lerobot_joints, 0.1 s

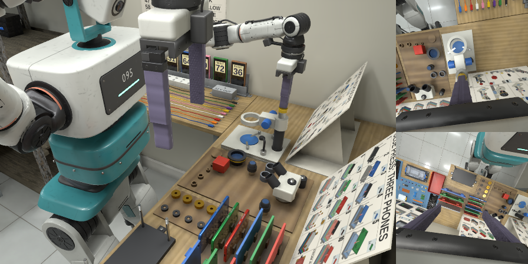R joints 157 35 -125 88 -39 103 -137, 383 -217 1256, 0 0 -100, 0 100 0, 128. L joints 83 53 -66 84 84 -108 18, 508 355 1004, 0 0 -100, 20 98 0, 0. Torso joints 366. Base. Camera 551 -603 1503, -29 78 -55, 94 33 -2
{"right_j1.pos": 157.2, "right_j2.pos": 34.6, "right_j3.pos": -124.6, "right_j4.pos": 88.3, "right_j5.pos": -39.3, "right_j6.pos": 103.4, "right_j7.pos": -137.2, "right_grip.pos": 100, "left_j1.pos": 83.2, "left_j2.pos": 53.1, "left_j3.pos": -66.4, "left_j4.pos": 84.4, "left_j5.pos": 83.9, "left_j6.pos": -107.8, "left_j7.pos": 18.0, "left_grip.pos": 0, "t1.pos": 366.0, "forward.pos": 0.0, "left.pos": 0.0, "turn_left.pos": 0.0}

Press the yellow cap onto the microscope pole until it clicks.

{"right_j1.pos": 157.2, "right_j2.pos": 34.6, "right_j3.pos": -124.6, "right_j4.pos": 88.3, "right_j5.pos": -39.3, "right_j6.pos": 103.4, "right_j7.pos": -137.2, "right_grip.pos": 100, "left_j1.pos": 82.8, "left_j2.pos": 53.2, "left_j3.pos": -66.4, "left_j4.pos": 84.6, "left_j5.pos": 83.8, "left_j6.pos": -107.5, "left_j7.pos": 18.0, "left_grip.pos": 0, "t1.pos": 366.0, "forward.pos": -0.1, "left.pos": 0.0, "turn_left.pos": 0.0}
